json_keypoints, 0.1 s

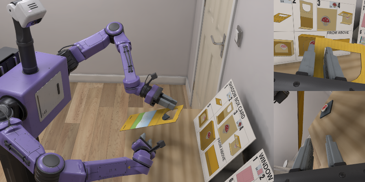R 553 51 899, -21 94 -28, 75 -3 -66, 28. L 631 200 1005, 96 -5 -28, -5 -100 0, 22. Base. Camera 852 -956 1863, -27 78 -56, 94 33 2
{"right": {"points": [578.5, -61.8, 932.6, 535.3, 51.4, 915.1, 571.6, 50.1, 883.5]}, "left": {"points": [515.9, 205.8, 1038.8, 629.8, 179.3, 1005.0, 631.8, 220.9, 1004.8]}, "base": [0.0, 0.0, 0.000]}

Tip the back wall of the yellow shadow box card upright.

{"right": {"points": [579.8, -31.7, 930.4, 540.0, 81.3, 910.0, 569.4, 80.3, 884.3]}, "left": {"points": [514.8, 205.2, 1038.5, 629.7, 190.6, 1005.6, 630.5, 210.6, 1005.6]}, "base": [0.2, 0.0, 0.000]}
